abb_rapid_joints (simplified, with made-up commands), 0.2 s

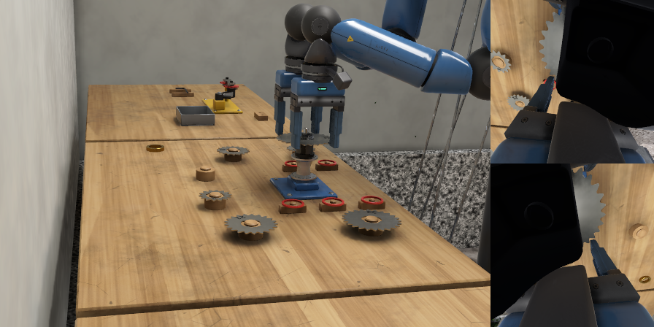R joints -27 4 105 -1 -110 -62, 414 -47 118, -1 -2 -100, 100 -2 -1, 68. L joints -24 3 107 -1 -110 -67, 415 74 120, 0 2 -100, -100 1 0, 68. Torso joints 828. Base. Camera 836 1271 430, -22 -94 -27, -97 22 3
T_ROB_R: MoveAbsJ [-27.2,4.3,104.7,-0.8,-109.7,-62.1], v10, fine, tool0;
T_ROB_R: g_MoveTo 68.3;
T_ROB_L: MoveAbsJ [-23.5,2.6,107.1,-1.0,-110.1,-67.1], v10, fine, tool0;
T_ROB_L: g_MoveTo 68.5;
Set_torso [828.0];
Set_base [0.0,0.0,0.0];

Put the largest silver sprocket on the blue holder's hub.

T_ROB_R: MoveAbsJ [-27.2,4.3,104.0,0.1,-108.4,-61.9], v30, fine, tool0;
T_ROB_R: g_MoveTo 67.0;
T_ROB_L: MoveAbsJ [-23.6,2.4,106.7,0.0,-109.0,-67.0], v30, fine, tool0;
T_ROB_L: g_MoveTo 67.0;
Set_base [0.0,-0.1,0.0];
